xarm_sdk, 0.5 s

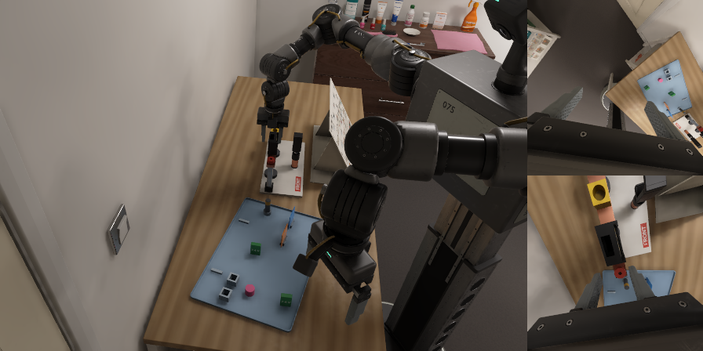R 279 -615 1021, 0 0 -100, -83 56 0, 48. L 609 177 1338, 0 0 -100, 0 -100 0, 110. Base. Camera 929 482 1952, -37 -65 -66, -89 46 5
right.set_servo_cartesian([278.8, -615.0, 1020.6, -180.0, -0.3, -123.8])
right.set_gripper_position(371)
left.set_servo_cartesian([608.9, 176.8, 1338.1, -180.0, 0.0, 0.0])
left.set_gripper_position(850)
base.move(0.0, 0.0, 0.0)

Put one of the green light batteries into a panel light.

right.set_servo_cartesian([359.3, -499.9, 990.6, -180.1, 0.1, -124.3])
right.set_gripper_position(402)
left.set_servo_cartesian([608.3, 176.6, 1338.4, -180.0, 0.0, -0.1])
base.move(0.0, -0.2, 0.0)
